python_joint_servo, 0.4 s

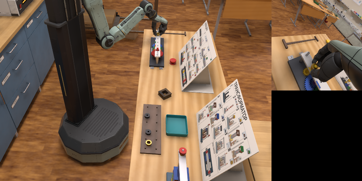R joints -60 6 117 -3 -86 5, 326 450 100, 0 0 -100, 58 82 0, 17, tips 20 34 148, 31 71 150, 8 70 150, -14 52 67. Torso joints 681. Base. Camera 983 -1142 1053, -35 66 -66, 88 48 2
arm.servo_j([-1.055, 0.109, 2.037, -0.055, -1.502, 0.083])
arm.gripper.move(0.017)
arm.move_thumb(0.020, 0.034, 0.148)
arm.move_index(0.031, 0.071, 0.150)
arm.move_middle(0.008, 0.070, 0.150)
arm.move_ring(-0.014, 0.052, 0.067)
torso.move(0.681)
base.move(0.000, 0.000, 0.000)

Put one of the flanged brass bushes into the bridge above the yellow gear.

arm.servo_j([-1.055, 0.108, 2.036, -0.056, -1.501, 0.084])
arm.gripper.move(0.019)
arm.move_thumb(0.020, 0.033, 0.148)
arm.move_index(0.031, 0.072, 0.150)
arm.move_middle(0.008, 0.071, 0.150)
base.move(0.000, 0.000, -0.001)
